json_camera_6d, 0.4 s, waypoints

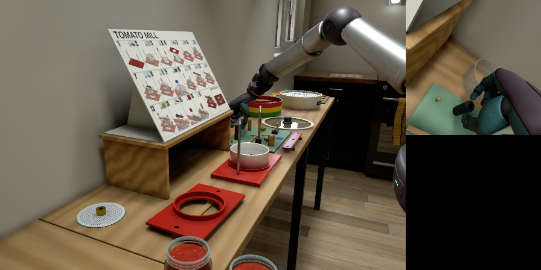R 135 -39 1274, 0 96 29, -88 -14 46, 16, tips 15 25 124, 16 68 125, 6 43 73, -10 40 65, -21 39 59. Base. Camera 395, 0 -96 -29
{"arm": {"position": [0.135, -0.039, 1.274], "rotation": [-0.478, 0.252, -0.841, -0.878, -0.136, 0.459], "gripper": 0.016, "thumb": [0.015, 0.025, 0.124], "index": [0.016, 0.068, 0.125], "middle": [0.006, 0.043, 0.073], "ring": [-0.010, 0.040, 0.065], "little": [-0.021, 0.039, 0.059]}, "base": [0.000, 0.000, 0.000]}

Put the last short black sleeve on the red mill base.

{"arm": {"position": [0.136, -0.033, 1.276], "rotation": [-0.479, 0.253, -0.841, -0.878, -0.136, 0.459], "gripper": 0.019, "thumb": [0.015, 0.025, 0.125], "index": [0.015, 0.069, 0.126], "middle": [0.006, 0.044, 0.074], "ring": [-0.010, 0.040, 0.066], "little": [-0.021, 0.039, 0.060]}, "base": [0.000, 0.000, 0.000]}
